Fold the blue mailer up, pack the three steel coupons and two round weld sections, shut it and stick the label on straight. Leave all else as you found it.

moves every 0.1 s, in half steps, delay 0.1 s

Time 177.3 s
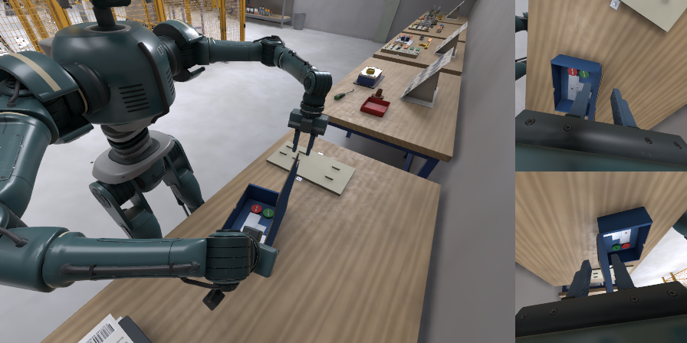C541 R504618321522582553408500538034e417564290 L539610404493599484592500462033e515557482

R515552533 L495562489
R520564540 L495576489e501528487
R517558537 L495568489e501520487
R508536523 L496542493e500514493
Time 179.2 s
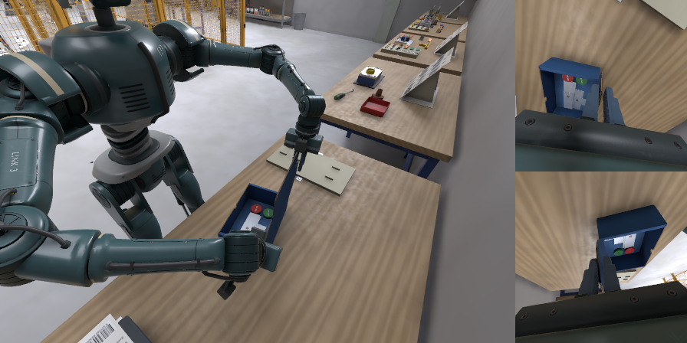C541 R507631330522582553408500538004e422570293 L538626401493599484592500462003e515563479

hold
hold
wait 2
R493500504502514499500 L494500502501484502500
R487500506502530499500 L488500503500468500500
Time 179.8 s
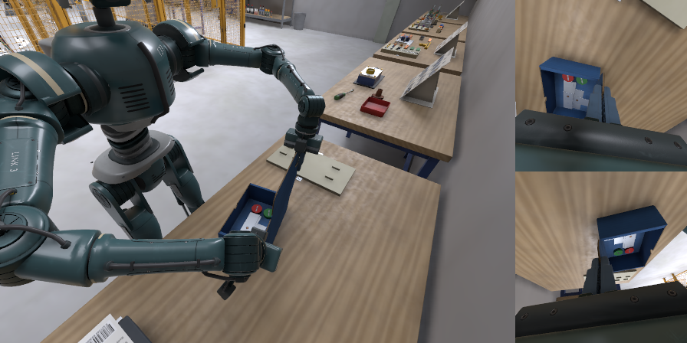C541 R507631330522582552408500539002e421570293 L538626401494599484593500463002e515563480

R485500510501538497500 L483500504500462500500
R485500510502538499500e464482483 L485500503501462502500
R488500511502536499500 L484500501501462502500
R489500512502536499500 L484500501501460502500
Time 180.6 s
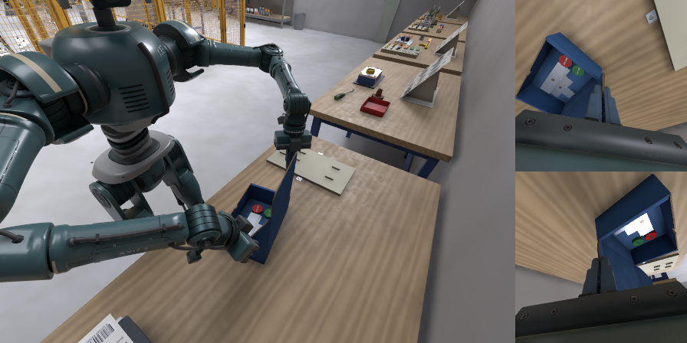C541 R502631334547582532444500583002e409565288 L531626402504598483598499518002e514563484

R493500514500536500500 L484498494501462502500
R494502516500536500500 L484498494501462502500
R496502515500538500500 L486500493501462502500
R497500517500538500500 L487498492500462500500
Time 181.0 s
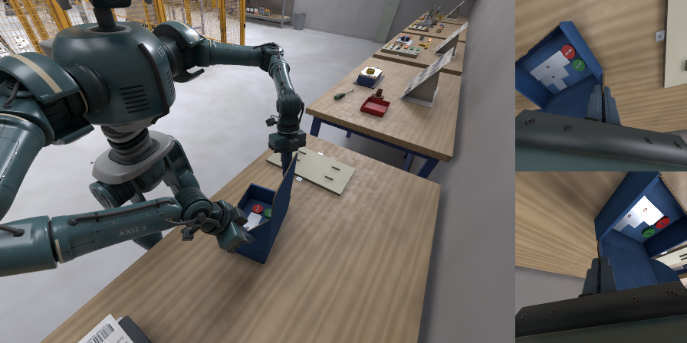C541 R500631338554582518469500595002e410567288 L528626401508598484589500545002e514563483

R497500517499536498500 L486498490500462500500
R497502517499536498500 L486498490500462500500
R497504517498536494500 L483502492498462497500
R495504518496536491500 L483504492496464493500
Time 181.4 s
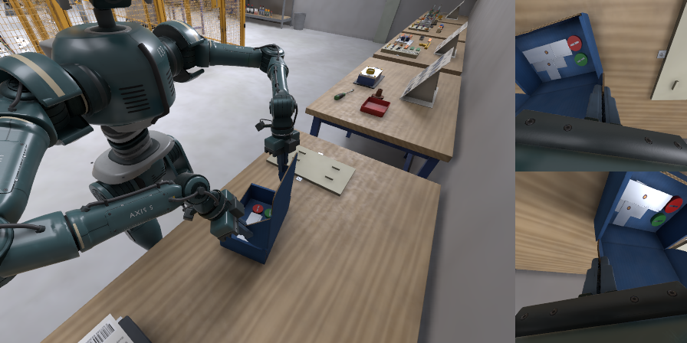C541 R499631341558581502497500600002e414572290 L525626399513598487573500569002e515564480

R495504518498536489500e531528520 L480504492494464492500
R498506518498536489500e534528523 L482504491494464492500
R498506518497536488500 L483504490493464490500
R497508517498534487500 L484504491493466490500
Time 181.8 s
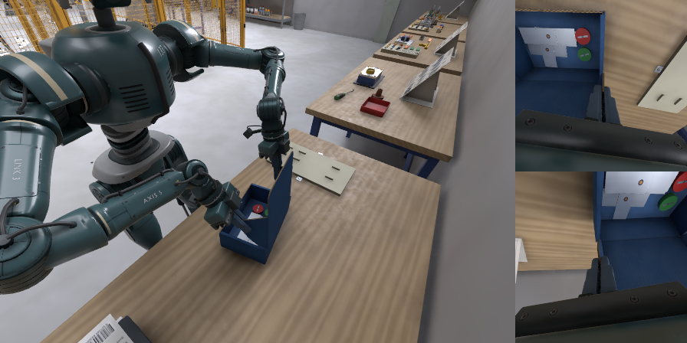C541 R498632345562577484524501597002e421579295 L521627397523597487551499586002e515565477

R496510515497528485500 L483506492489470488500
R493512514494522480500 L482510498489478483500
R487516509489510473500 L481516503488490475500e497514499
R483522507486500468500 L478520510489500469500e496516505
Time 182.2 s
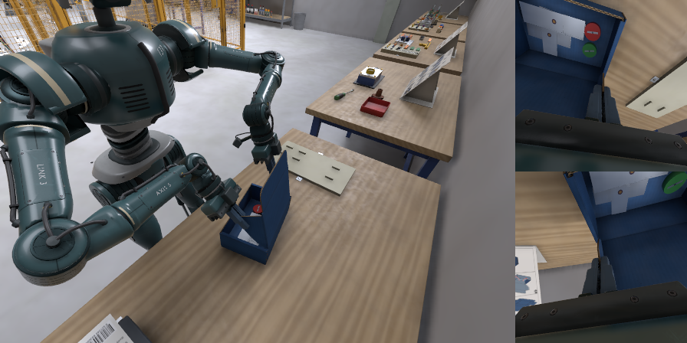C541 R497634348566569471542499591002e424585300 L518629396533593486535501594002e515568476

R482524505483496468500 L476524511489506466500e495522503
R483524504483494471500 L478524510490506468500
R489516502489496483500 L487514506494504480500
R496506501497500495500
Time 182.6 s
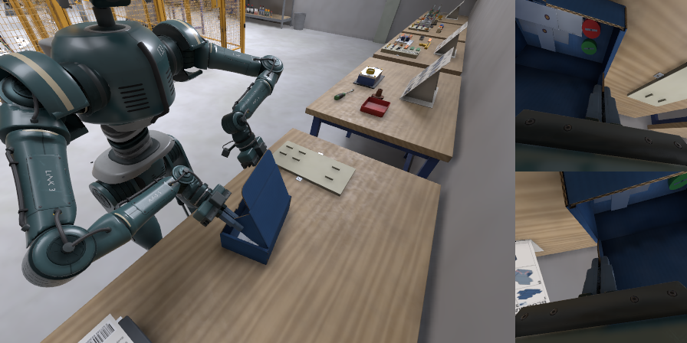C541 R493639349582546466539499592002e419594302 L513634398556579477537501593002e513574477

hold
hold
L499498498500500500540
L499498498500500500540
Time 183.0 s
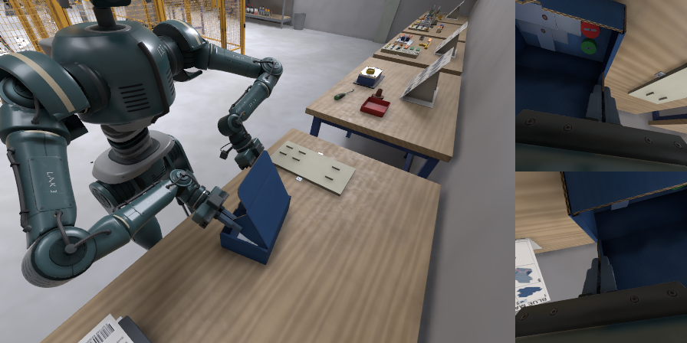C541 R493639349582546465540499592002e419594302 L513634398556579476537501593002e513574477

L500498500500500500540
L500500500500500500540
L500500500500500500537
hold
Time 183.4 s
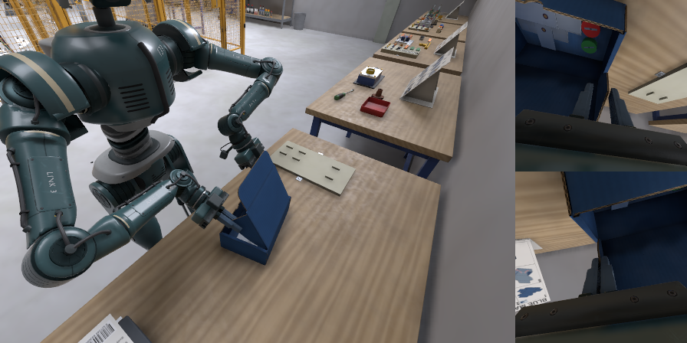C541 R493640349582546465540499592002e419594302 L513634398556579476537501593036e513574477

hold
hold
hold
hold
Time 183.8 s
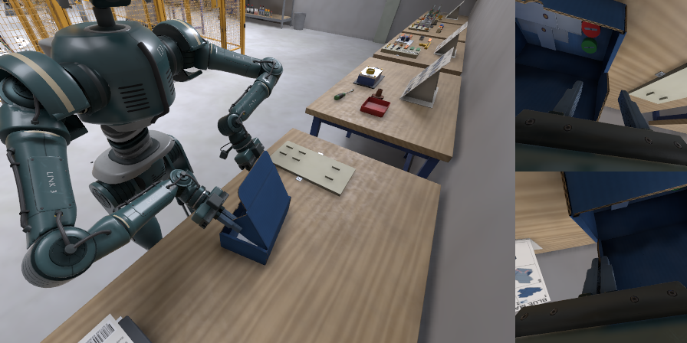C541 R493640349581546465540499592002e419594302 L513634398556579476537501593059e513574477

L498498501502502499500
L490484507507512503500
L482468512512526504500
L477462513515532504500
L476462514515532504500
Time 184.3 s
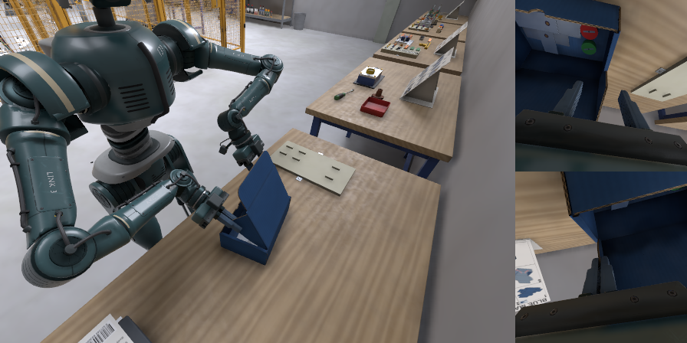C541 R493640349581546465540499592002e419594302 L511631399553581475546497589059e514570479

L478460510516532506500
L478458507518532505500
L481458503517532503500e504456509
L481458503515534504500e500454507
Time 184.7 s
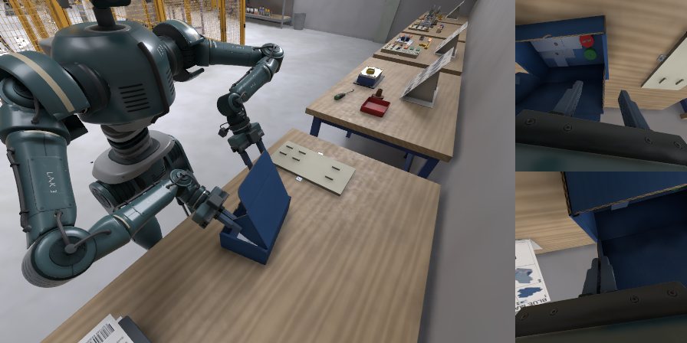C541 R493640349581546465540499592002e419594302 L505621402543586473569488571059e514559483

L481456501516534506500
L483456500516532506500
L484458498516532506500
L486458497515532504500
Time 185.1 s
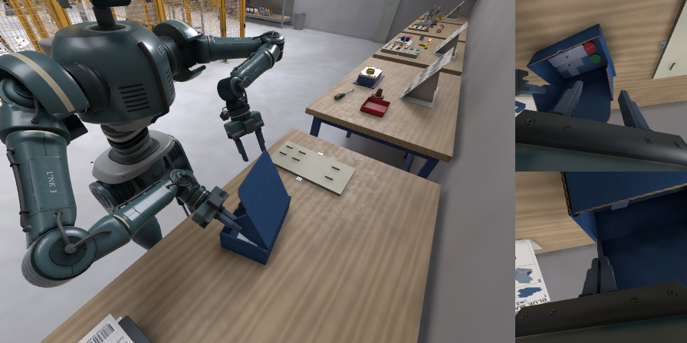C541 R493640349582546465540499592002e419594302 L501611402533591474585484550059e514551484

L491460494517532503500
L496462491518532505500
L500466486516532506500
L505468482515532504500
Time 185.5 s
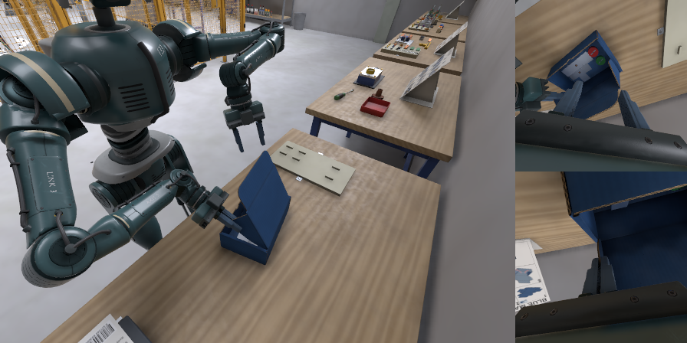C541 R493640349582546465540499592002e419594302 L499603400524595478595482526059e514544481

L513470479515532504500
L517470474515534504500e500478468
L520472472515534504500e501480466
L523474470517532503500e502484460
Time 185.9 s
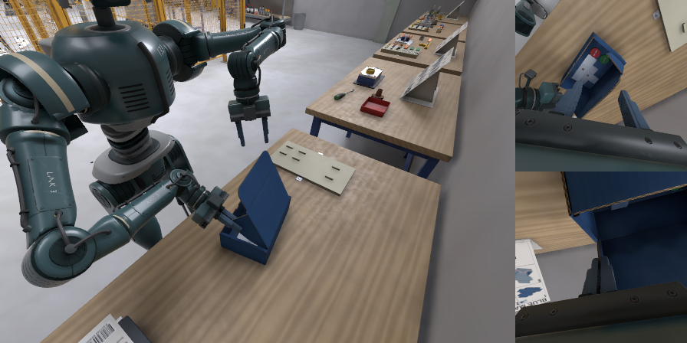C541 R493640349582546465540499592002e419594302 L501597396517597483599483503059e514541477

L526476471517532503500e502488456
L526476471516532506500e500490454
L525476469515532504500e499488455
L527482468514532503500e496488452
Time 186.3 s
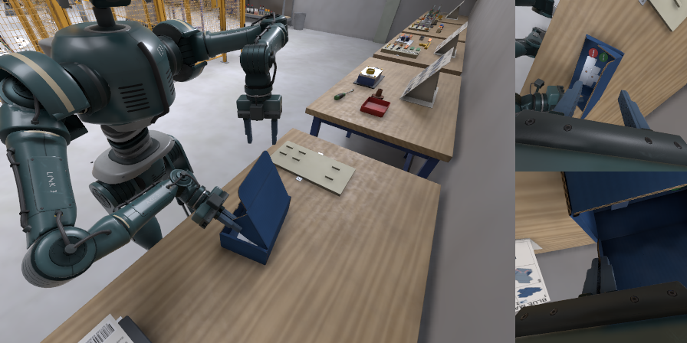C541 R493640349582546465540499592002e419594302 L507591389509599493596489474059e514538465

L527508475508520502500
L524536482
L522550485
L520550484
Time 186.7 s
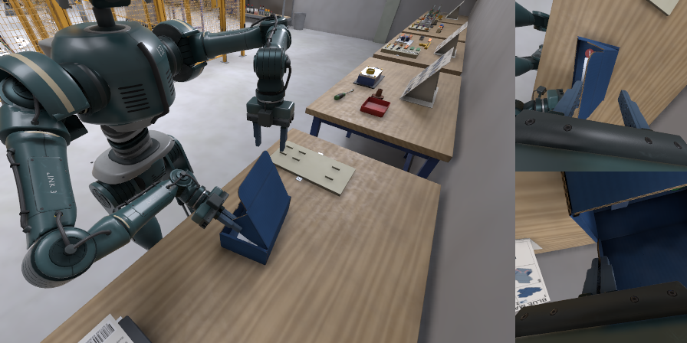C541 R493640349582546465540499592002e419594302 L512593384507600497592492462059e514539460

L522550483502500499500
L517548486
L493538497
L467532512
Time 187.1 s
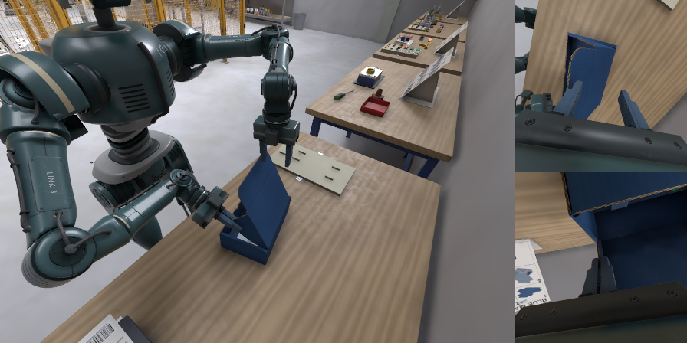C541 R493640349582546465540499592002e419594302 L516604381508600498592492462059e515545456

L461534517
L464544515499500503500
L473552511502500511500e502520499
L483556507508500519500
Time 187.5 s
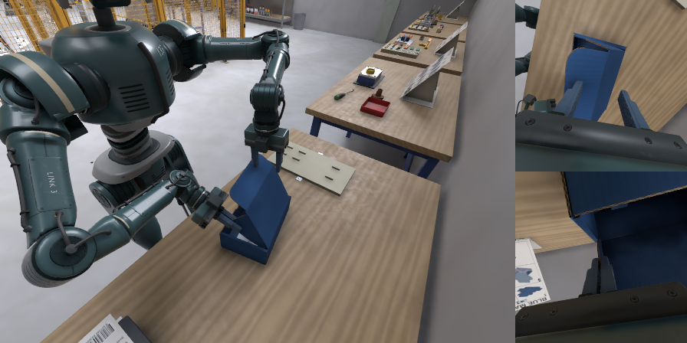C541 R493640349582545465539499592002e419594302 L509612383507600498592493462059e516549458

R500498500 L495558503511500527500
L503558501512500528500
L511556498513502530500
L516548494512502528500
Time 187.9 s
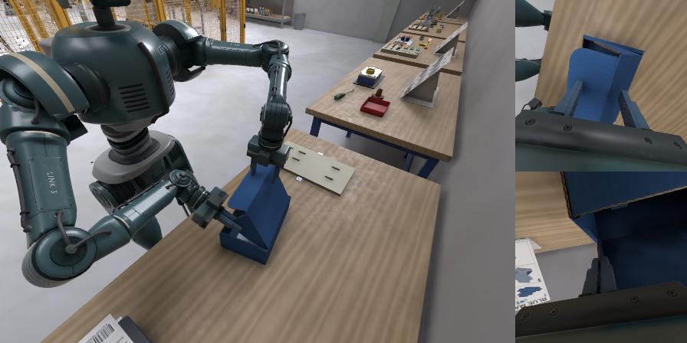C541 R493640349582545465539499592002e419594302 L509622383490599504592510462059e515555455

L512530497508500516500
hold
hold
hold
